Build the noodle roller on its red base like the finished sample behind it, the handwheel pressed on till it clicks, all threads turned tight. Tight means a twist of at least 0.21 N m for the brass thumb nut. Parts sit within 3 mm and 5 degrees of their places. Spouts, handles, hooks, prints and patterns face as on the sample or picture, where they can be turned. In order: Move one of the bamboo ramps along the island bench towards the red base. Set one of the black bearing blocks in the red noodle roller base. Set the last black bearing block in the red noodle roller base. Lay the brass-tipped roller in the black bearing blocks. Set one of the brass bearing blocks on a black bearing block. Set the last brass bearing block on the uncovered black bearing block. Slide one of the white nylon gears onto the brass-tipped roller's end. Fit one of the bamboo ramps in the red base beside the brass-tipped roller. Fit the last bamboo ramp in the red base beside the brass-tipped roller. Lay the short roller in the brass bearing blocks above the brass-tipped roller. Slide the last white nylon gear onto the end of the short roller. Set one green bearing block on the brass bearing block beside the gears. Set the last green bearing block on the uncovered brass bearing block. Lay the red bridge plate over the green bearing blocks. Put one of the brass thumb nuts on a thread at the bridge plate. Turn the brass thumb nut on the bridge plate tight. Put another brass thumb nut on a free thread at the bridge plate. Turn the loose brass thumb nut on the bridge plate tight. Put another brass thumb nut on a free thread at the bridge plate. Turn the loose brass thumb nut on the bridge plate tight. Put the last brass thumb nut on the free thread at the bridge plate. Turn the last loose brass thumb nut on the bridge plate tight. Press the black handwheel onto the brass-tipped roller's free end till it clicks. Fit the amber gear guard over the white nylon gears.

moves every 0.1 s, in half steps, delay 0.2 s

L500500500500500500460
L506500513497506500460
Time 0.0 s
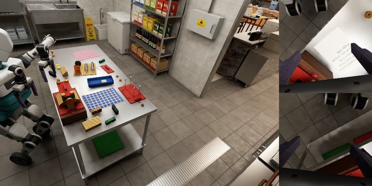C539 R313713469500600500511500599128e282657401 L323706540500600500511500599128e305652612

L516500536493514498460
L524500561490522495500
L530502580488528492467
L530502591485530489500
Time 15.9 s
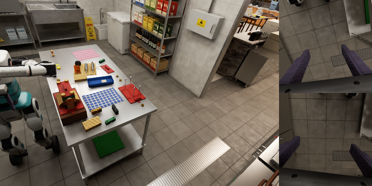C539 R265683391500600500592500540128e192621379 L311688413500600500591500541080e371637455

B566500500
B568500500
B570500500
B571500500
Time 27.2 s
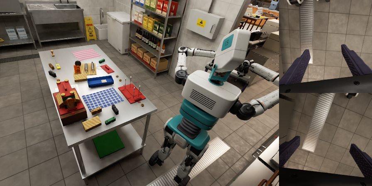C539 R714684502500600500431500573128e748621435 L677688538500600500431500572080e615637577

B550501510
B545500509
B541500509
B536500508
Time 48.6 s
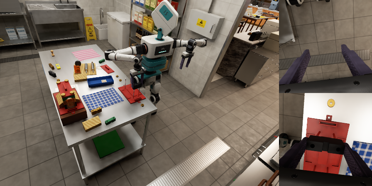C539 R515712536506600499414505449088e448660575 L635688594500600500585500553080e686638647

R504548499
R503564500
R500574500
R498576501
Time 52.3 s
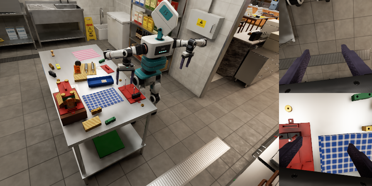C539 R480695517493598483405488470116e444663583 L635688594500600500585500553080e686638647

R397474474487518506500e488496526
R395476478487516506500e487486530
R395478481485516508500e488490532
R395478481484518506500e490496531
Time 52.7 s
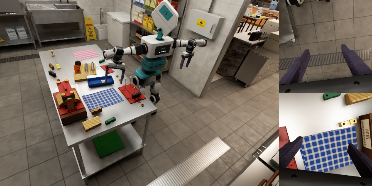C539 R457689511486596475403482484116e442662589 L635688594500600500585500553080e686638647

R395478483483518505500e493504525
R393480488481518503500
R393482490481518503500
R393484493481518503500
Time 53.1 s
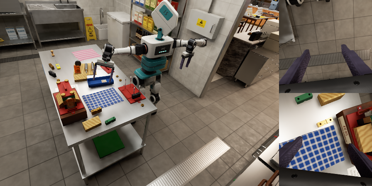C539 R437685508480593468402478498116e440662593 L635688594500600500585500553080e686638647

R394486495479518503500
R394486498477518501500e496510520
R394488500477520501500e498512515
R392490502474520501500e498514515
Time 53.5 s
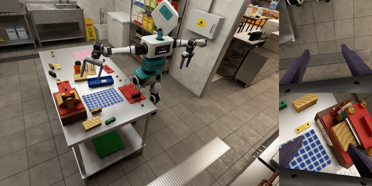C539 R413681506474587458403478514116e439663597 L635688594500600500585500553080e686638647

R391494503472520501500e498516515
R392496504469522498500e499516514
R393498506466524498500e499518514
R397500508465524496500e502522514
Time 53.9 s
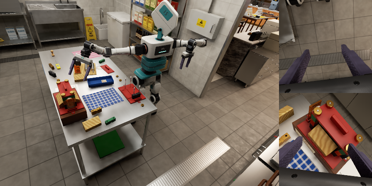C539 R389679507467578447407483532116e439666600 L635688594500600500585500553080e686638647

R414500509468520497500e501520507
R436498506475516498500
R467500502486508499500
R492500499
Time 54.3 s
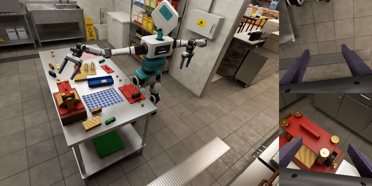C539 R367680509460565436413496550116e439669602 L635688594500600500585500553080e686638647

hold
hold
hold
hold
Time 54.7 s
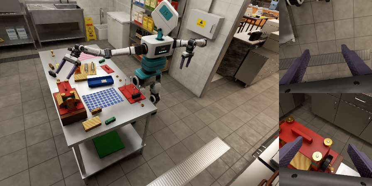C539 R363680509458562433415500553116e439670602 L635688594500600500585500553080e686638647

B497500500
B488500500
B476500499
B464500499
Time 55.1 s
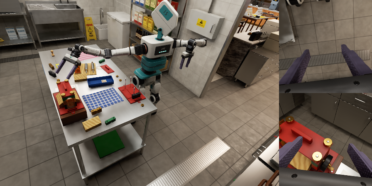C539 R362680510458562433415499553116e438670604 L634688596499600501585500553080e684638649

B453500499
B445500499
B440500498
B438500498
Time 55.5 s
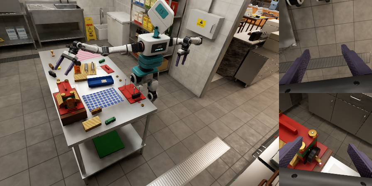C539 R351680528458562434415500553116e427670621 L623688612499600500585500553080e674638665

B439500498
B442500498
B448500499
B456500499
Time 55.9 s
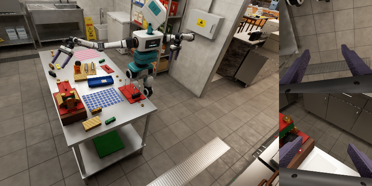C539 R336680553458562434416500554116e413670645 L609688635500600500585500552080e660638687

B466500499
B478500499
B490500500
B493500500
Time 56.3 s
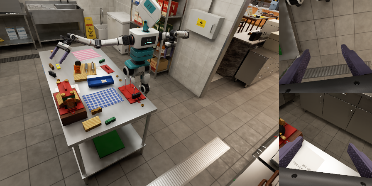C539 R327679567457561434416500554116e405670659 L600688649500600500586500552080e652638701

B486500500
B472500500
B459500500
B449500500
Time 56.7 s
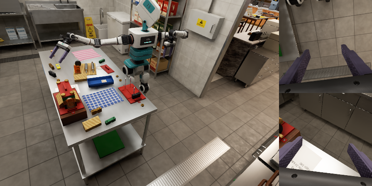C539 R325680570457562434416499554116e403670662 L598689652499600501585500552080e650638703

B443500500
B439500501
B438500501
B440500500
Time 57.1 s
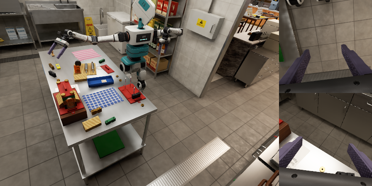C539 R313680590457562434416500554116e392670680 L586688672500600500585500552080e639638721

B445500500
B453500500
B463500500
B475500500
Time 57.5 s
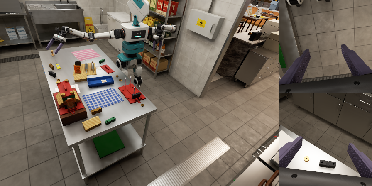C539 R299680615458562434416500554116e376670707 L572688697500600500585500552080e623638749

B488500500
hold
hold
hold
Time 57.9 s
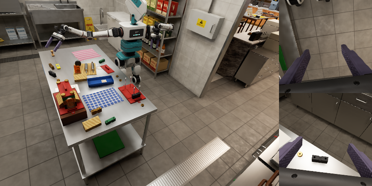C539 R295680621458562434416500554116e373670713 L568688703500600500585500552080e620638755

hold
hold
hold
hold
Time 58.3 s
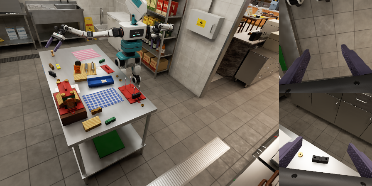C539 R295680620457562434416500554116e373670712 L568688703500600500585500552080e620638755

R500504500 L500504500
R500516500e500516500 L500516500e500516500
R500532500e500532500 L500532500e500532500
R500544500e500542500 L500544500e500542500
R500548500e500544503 L500548500e501544502
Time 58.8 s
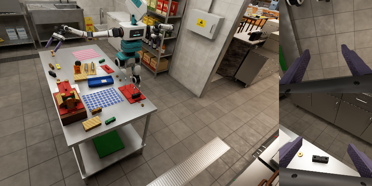C539 R295682620457562434416500554116e373674713 L568691703500600500585500552080e620642755

R500548500e500544503 L500548500e501544502
R500544500e500542500 L500544500e500544500
R500542500e500542500 L500542500e500542500
R500540500e500540500 L500540500e500542500
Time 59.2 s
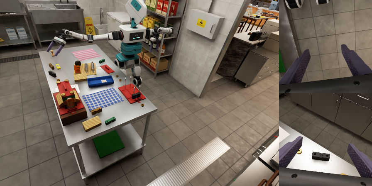C539 R295693620457562434416500554116e373683713 L568702703500600500585500552080e620652755

R500536500e500540500 L500536500e500540500
R500538500e500540497 L500538500e500540500
R500536500e500538497 L500534500e500536500
R500524500e499530496 L500524500e497530500
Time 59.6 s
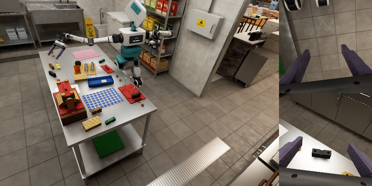C539 R295702620457562434416500554116e373693713 L568710703500600500585500552080e620661755

hold
hold
hold
hold
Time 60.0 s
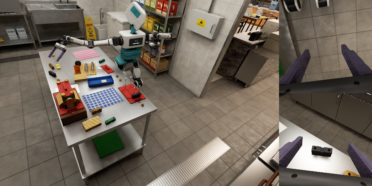C539 R295706620457562434416500554116e373696712 L568714703500600500585500552080e620664755

hold
R497518505
R493538514
R493560517
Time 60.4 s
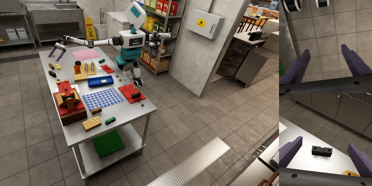C539 R295706620457562434416500554116e373697713 L568714703500600500585500552080e620664755

R493574514
R495580510500502500500e507540517
R500576503e509538511
R500562500e508528506
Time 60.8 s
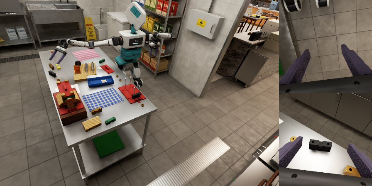C539 R294720624457562434416500554116e374704718 L568714703500600500585500552080e620664755

R500546500
R501524502
R501508502
R500500500
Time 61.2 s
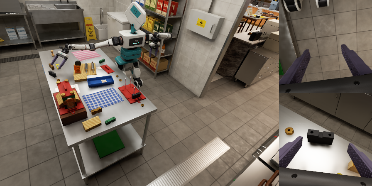C539 R294733624457562434416500555116e375709720 L568715703500600500585500552080e620664755

hold
R500498497
R507498483500498500500
R513498472
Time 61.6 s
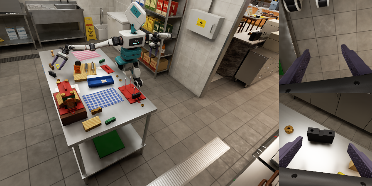C539 R294733623457562434416500555116e375709719 L568715703500600500585500552080e620664755

R508500479
R502500493499500498500
hold
hold
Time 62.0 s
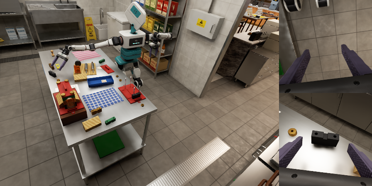C539 R295733620457562434416500554116e375708717 L568715703500600500585500552080e620664755

R493514483
R482530468
R476538460
R475536463
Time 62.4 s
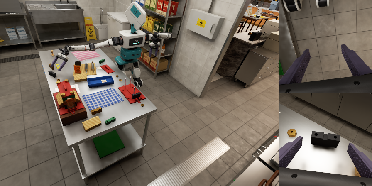C539 R294735617458561433416501554116e375708716 L568714703500600500585500552080e620664755

R481528469
R484520476
R491510487501500502500
hold
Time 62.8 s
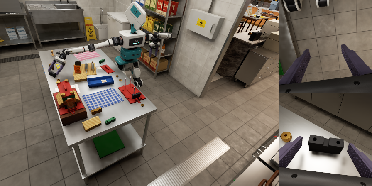C539 R289742609458561433416501554116e377702700 L568715703500600500585500552080e620664755

hold
R498500501500500500460
R500500500500500500460
R500500500500500500460
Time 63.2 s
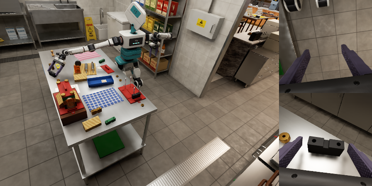C539 R289743609458562434416500554116e377702699 L568715703500600500585500552080e620664755

hold
R500500500
R502500499498500501460
R502500499498500501490
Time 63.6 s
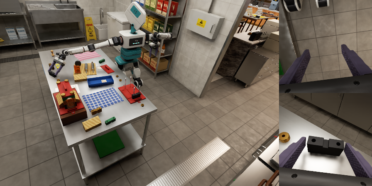C539 R289743609458562434416500554089e377702699 L568715703500600500585500552080e620664755

R500500500500500500490
R500500500500500500490
hold
hold
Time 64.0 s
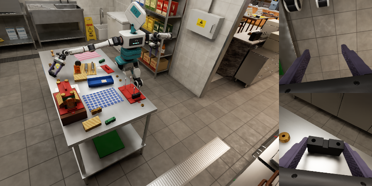C539 R289743609457561433416500554088e377702699 L568715703500600500585500552080e620664755

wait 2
R500496500 L500496500
R500486500e502488496 L500486500e500486500
R502468499e502472496 L500470500e500470500
R502448496e502456499 L501458502e500458500
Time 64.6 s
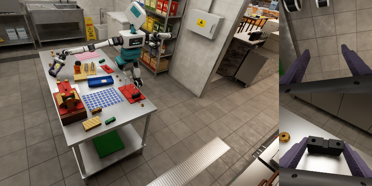C539 R289742609457562434416500554088e377701699 L568713703500600500585500552080e620663755

R502436499e498452504 L501450502e500454500
R501434502e497452505 L501446502e497450500
R501444502e498456504 L501450502e498452501
R500452500e500458503 L500456500e500456500
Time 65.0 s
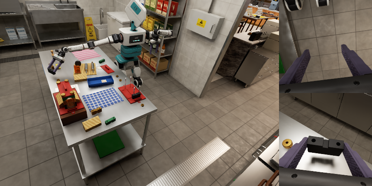C539 R289730609458562434416500554088e377691699 L568702703500600500585500552080e620653755

R502452499e498458501 L500458500e500458500
R502450499e498456501 L501458502e500456500
R501452502e498458501 L501458502e500458500
R501462502e500460500 L501466502e501462502
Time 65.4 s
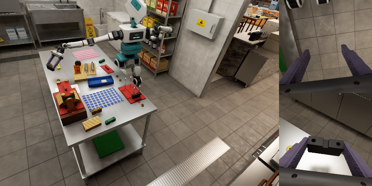C539 R289720608458562434416500554088e377681699 L568692703500600500585500552080e620643755

R501476502e502476499 L501482502e500476503
Re500494500
hold
hold
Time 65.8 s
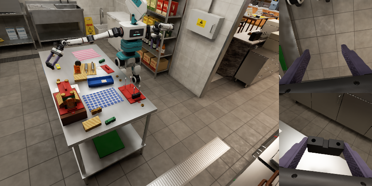C539 R289716609457562434416500554088e378675699 L568687703500600500585500552080e620637755

hold
hold
R511474498498498501500
R527454495498496501500
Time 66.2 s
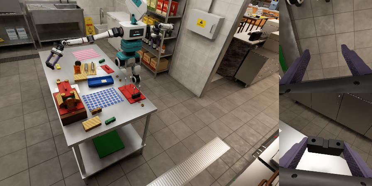C539 R289716609457562434416500554088e378675699 L568687703500600500585500552080e620637755

R559454488497492500500
R587468484497486500500 L503500500
R603476481498482501500
R610476480497482500500e500530543
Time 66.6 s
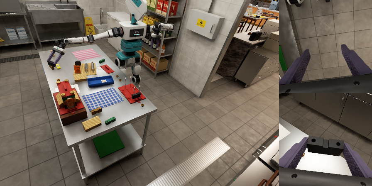C539 R301708606461561431413500549088e376679709 L568687703500600500585500552080e620637755

R612476479497482500500e501524531
R610476480497482500500e501516523
R610476480499482498500e502510517
R610478480499482498500e502510511
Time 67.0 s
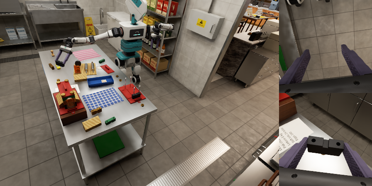C539 R325704602471561426407500537088e376684717 L568687702500600500585500552080e620637755

R610480480497482500500e501508507
R612480479497482500500e503506503
R610480480497482500500e502502496
R610480480497482500500e500500494
